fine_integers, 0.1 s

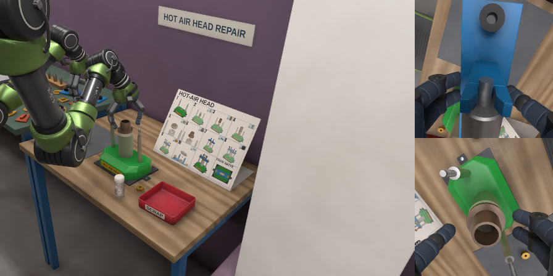R 523 3 198, -1 -1 -100, -91 42 0, 68, tips 0 -43 145, 12 42 147, -12 42 147. L 505 237 243, 0 0 -100, 95 30 0, 47, tips 0 32 144, 12 -33 147, -12 -33 146. Base. Camera -155 -822 706, 73 50 -46, 60 -79 10
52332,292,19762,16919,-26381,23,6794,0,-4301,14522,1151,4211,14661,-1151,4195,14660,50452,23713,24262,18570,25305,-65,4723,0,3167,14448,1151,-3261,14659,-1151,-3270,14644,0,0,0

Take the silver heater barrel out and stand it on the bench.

52374,802,15793,16967,-26421,-30,6812,0,-4315,14507,1151,4247,14662,-1151,4231,14662,50095,27285,24371,17927,25820,33,3220,0,346,13536,1151,-673,13951,-1152,-685,13922,20,13,6
